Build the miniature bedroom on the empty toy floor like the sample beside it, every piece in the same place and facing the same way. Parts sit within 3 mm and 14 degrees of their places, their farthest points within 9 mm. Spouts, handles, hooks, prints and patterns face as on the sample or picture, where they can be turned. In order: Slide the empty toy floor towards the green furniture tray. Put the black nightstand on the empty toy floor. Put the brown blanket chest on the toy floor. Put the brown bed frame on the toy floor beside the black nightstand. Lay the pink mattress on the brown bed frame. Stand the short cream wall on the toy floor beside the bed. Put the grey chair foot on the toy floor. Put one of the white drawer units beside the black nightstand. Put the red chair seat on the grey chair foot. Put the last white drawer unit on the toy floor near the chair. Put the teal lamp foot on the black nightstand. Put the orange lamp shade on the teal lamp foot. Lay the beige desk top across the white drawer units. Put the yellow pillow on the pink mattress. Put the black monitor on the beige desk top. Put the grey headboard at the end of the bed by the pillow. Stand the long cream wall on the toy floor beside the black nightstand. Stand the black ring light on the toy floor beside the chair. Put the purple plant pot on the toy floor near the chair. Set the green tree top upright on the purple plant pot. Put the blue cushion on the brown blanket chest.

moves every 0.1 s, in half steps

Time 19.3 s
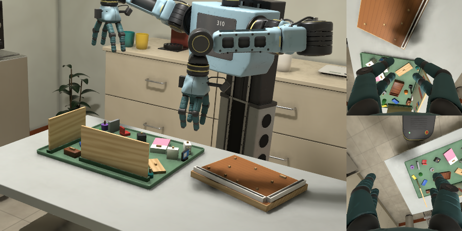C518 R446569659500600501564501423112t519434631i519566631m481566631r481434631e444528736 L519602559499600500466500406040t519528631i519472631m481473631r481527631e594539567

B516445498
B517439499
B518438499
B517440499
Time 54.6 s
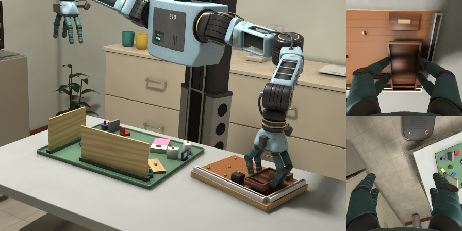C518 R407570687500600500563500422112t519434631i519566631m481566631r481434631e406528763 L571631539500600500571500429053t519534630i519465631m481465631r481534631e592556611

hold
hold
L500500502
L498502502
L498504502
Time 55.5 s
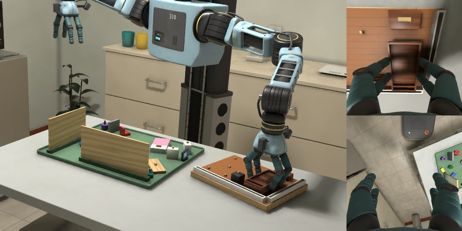C518 R407570687500600500563500422112t519434631i519566631m481566631r481434631e406528763 L571633539500600500571500429053t519534630i519465631m481465631r481534631e591556610

L502506504
hold
hold
L500500502
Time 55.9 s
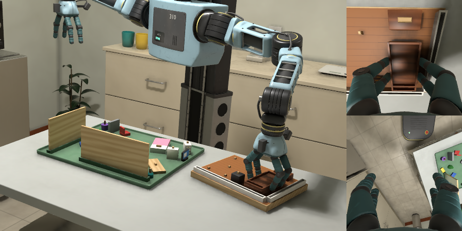C518 R407570687500600500563500422112t519434631i519566631m481566631r481434631e406528763 L571633539500600500571500429053t519534630i519465631m481465631r481534631e591556610

hold
hold
L500504502
L500510502e495488494
L500510502e493490493
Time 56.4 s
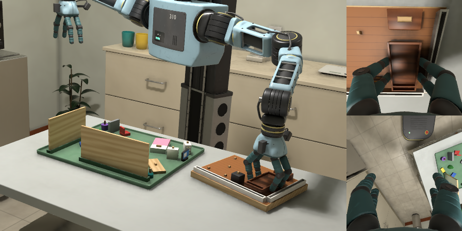C518 R407570687500600500563500422112t519434631i519566631m481566631r481434631e406528763 L571634539500600500571500429053t519534630i519465631m481465631r481534631e591556610

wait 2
Lt500487499i500520496m500520496r500480496
hold
Lt500490499i500515497m500515497r500484497
L500502502t500497499i500505499m500505499r500495499
L500498502t500501500i500499500m500499500r500501500
Lt500503500i500497500m500497500r500503500
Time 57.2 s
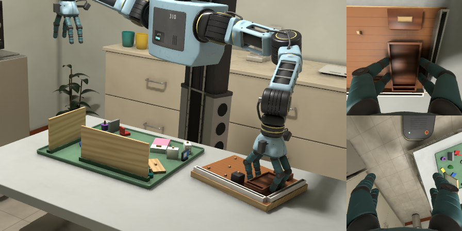C518 R406570687500600500563500422112t519434631i519566631m481566631r481434631e406528763 L571634539500600500571500429054t519535630i519465631m481465631r481535631e590555609

Lt500505500i500495500m500495500r500505500
Lt500506500i500494500m500494500r500506500
hold
Lt500502500i500497500r500502500
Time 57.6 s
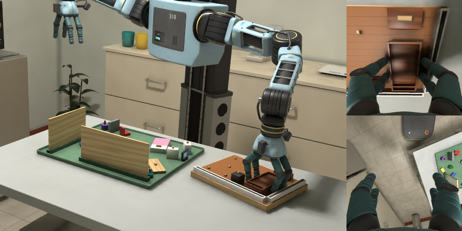C518 R407570687500600500563500422112t519434631i519566631m481566631r481434631e406528763 L571634539500600500571500429066t519541631i519459631m481459631r481541631e591555609

Li500499500m500499500
hold
hold
L498480504500502500500
L493460511500508500500
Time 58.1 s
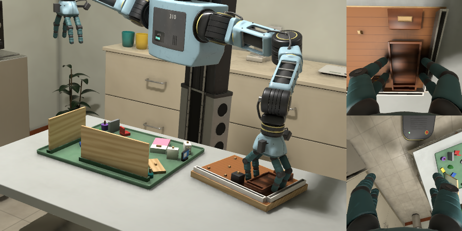C518 R407570687500600500563500422112t519434631i519566631m481566631r481434631e406528763 L571633539500600500570500429067t519542631i519458631m481458631r481541631e591555609

L469442532500526500500
L443436558500546500500
L417448581500570500500
L402466594500588500500e526508530
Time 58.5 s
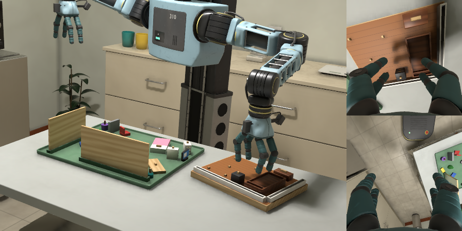C518 R407570687500600500563500422112t519434631i519566631m481566631r481434631e406528763 L561624548500600500547500412067t519542631i519458631m481458631r481541631e596556615

L393484602500604500500e516506519
L391494603502612500500e507502509
L393498604502618500500e498498498
L393500604502620500500e491496489
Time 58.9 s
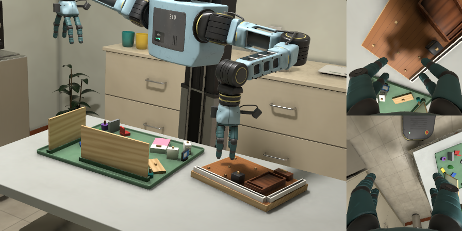C518 R407570687500600500563500422112t519434631i519566631m481566631r481434631e406528763 L543622565501600499484499401067t519542631i519458631m481458631r481541631e598556617

L395500602502622500500e484496481
L395500602502624500500
L395500604504622500500
L393500604504622500500
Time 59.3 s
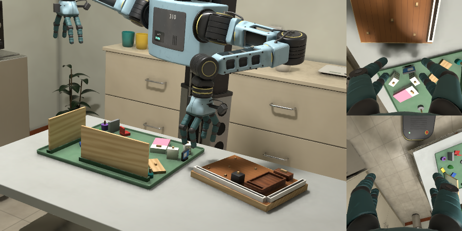C518 R407570687500600500563500422112t519434631i519566631m481566631r481434631e406528763 L525622582501600499423500436067t519542631i519458631m481458631r481541631e595555613

L391502605502618500500
L391504605502612500500
L395516602502598500500
L406528595504582502500
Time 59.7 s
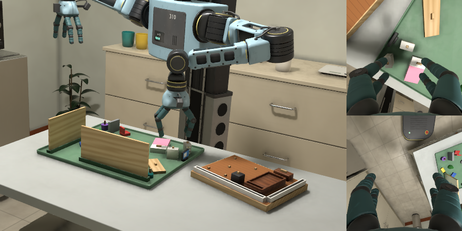C518 R406570687500600500563500422112t519434631i519566631m481566631r481434631e406528763 L507624598501600499400501494067t519542631i519458631m481458631r481541631e583552603

L432536571504558502500
L458536547502536502500e442494471
L482528523502518502500
L493516511
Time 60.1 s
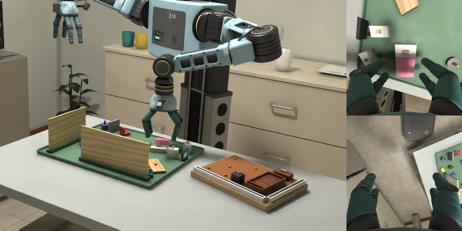C518 R406570687500600500563500422112t519434631i519566631m481566631r481434631e406527763 L499629606501600500401501515067t519542631i519458631m481458631r481541631e571551597

L498508504
hold
L500500502
hold
hold
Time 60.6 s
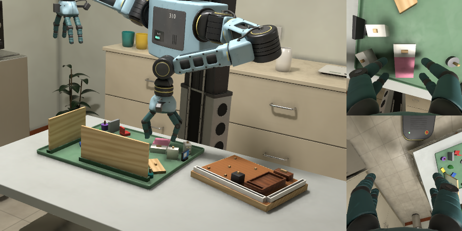C518 R406570687500600500563500422112t519434631i519566631m481566631r481434631e406527763 L499630606500600500401500516067t519542631i519458631m481458631r481541631e571551597

hold
hold
L502500500
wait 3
L500514500t500499500i500501500m500501500r500499500
L500528498t500495500i500507500m500508500r500493500
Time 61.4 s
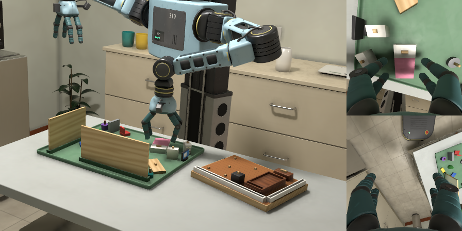C518 R407570687500600500563500422112t519434631i519566631m481566631r481434631e406527763 L499631606500600500401500516067t519541631i519459631m481459631r481541631e571551597

L500538498t500496500i500504500m500504500r500496500
L502534500t500494500i500509500m500509500r500491500
L500522500t500499500i500500501m500500501r500500501
L502510502i500499500r500501500
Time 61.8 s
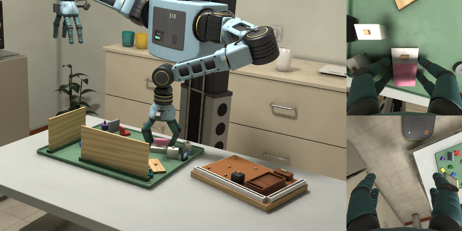C518 R406570687500600500563500422112t519434631i519566631m481566631r481434631e406527763 L499637605500600500401500516056t519536631i519465631m481465631r481535631e569552596

Lm500497500
hold
hold
Lt500495501i500505500m500505500r500495500
hold
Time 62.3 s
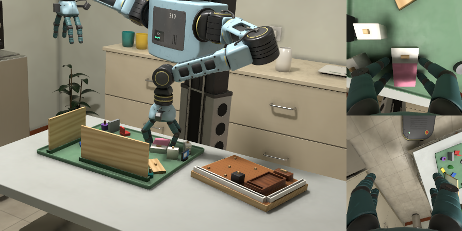C518 R406570687500600500563500422112t519434631i519566631m481566631r481434631e406527763 L499637605500600500401500516057t519536631i519463631m481463631r481537631e569552596

Lt500495500i500505500m500505500r500495500
Lt500495500i500505500m500505500r500495500
Lt500499500i500502500m500502500r500498500
Lt500494499i500510499m500510499r500491499
Lt500489497i500518496m500518496r500483496
Lt500485496i500523494m500522494r500478494
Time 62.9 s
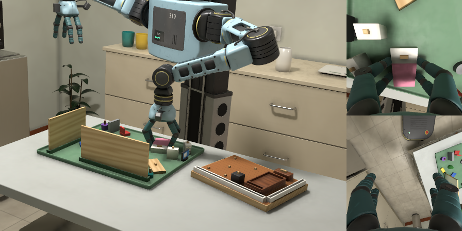C518 R406570687500600500563500422112t519434631i519566631m481566631r481434631e406527763 L499637605500600500401500516046t519530631i519469631m481469631r481531631e569552596

hold
L500496502t500487497
L500492502
L500476502
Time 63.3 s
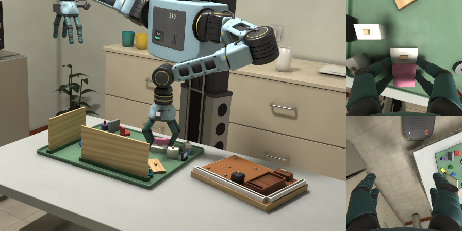C518 R406570687500600500563500422112t519434631i519566631m481566631r481434631e406527763 L499636605500600500401500516045t519530630i519469631m481470631r481530631e569552596

L502456500
L508438495
L521428484498504500500
L552438458500510500500
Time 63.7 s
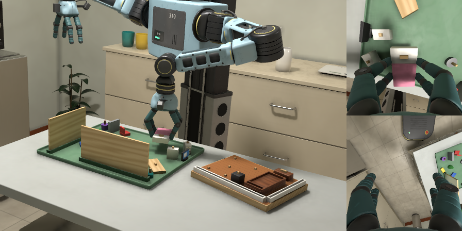C518 R406570687500600500563500422112t519434631i519566631m481566631r481434631e406527763 L501626604500600499401500517045t519530631i519469631m481470631r481530631e573551598

L580456430500516500500
L604478410500522498500e595518564
L615490399500526498500e585524565
L619498397500530498500e571526562
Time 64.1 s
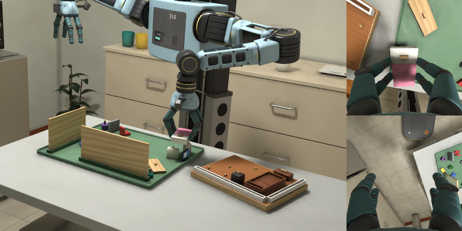C518 R407570687500600500563500422112t519434631i519566631m481566631r481434631e406528763 L518622588500600500404500529045t519530630i519469631m481470631r481530631e589553607

L619500395500532498500e560520557
L619500395498534498500
L619498395498534498500
L619498395498534498500
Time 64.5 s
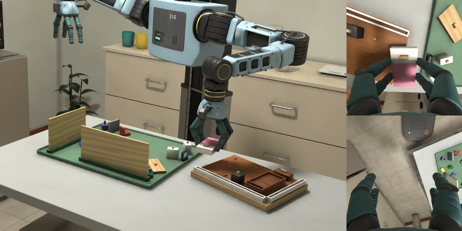C518 R407570687500600500563500422112t519434631i519566631m481566631r481434631e406528763 L535622573500600501411499545044t519530630i519469631m481470631r481530631e597556616

L621498396498534498500e511502513
L619498395498534500500e500504500
L619498395496532500500e493502491
L617502399498528498500e482496478
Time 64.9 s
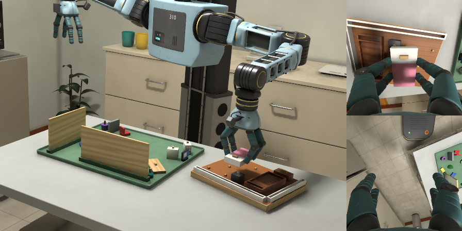C518 R407570687500600500563500422112t519434631i519566631m481566631r481434631e406528763 L558622553499600501423499563044t519530630i519469631m481470631r481530631e598556617

L610508407496524498500e475492468
L582516429496518498500e474494470
L554522452496512498500
L528520476
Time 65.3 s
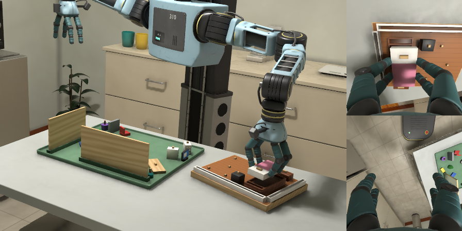C518 R407570687500600500563500422112t519434631i519566631m481566631r481434631e406528763 L571625541499600501430499571044t519530630i519469631m481470631r481530631e594555613

L513512489
L504504496
hold
hold
hold
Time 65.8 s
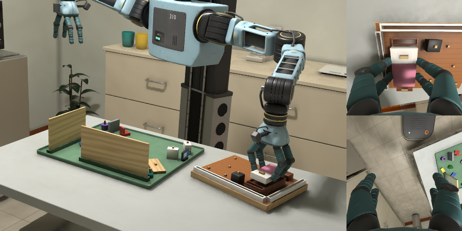C518 R407570687500600500563500422112t519434631i519566631m481566631r481434631e406528763 L572627540500600500430500571044t519530630i519469631m481470631r481530631e593555612

hold
hold
L500496504
hold
hold
L500498504
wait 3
L500500504
L500504504500502500500
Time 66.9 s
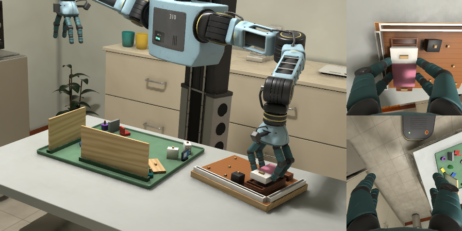C518 R407570687500600500563500422112t519434631i519566631m481566631r481434631e406528763 L572627540500600500430500571044t519530630i519469631m481470631r481530631e593555612

L500508504
L500508504
L500508502
L500506502
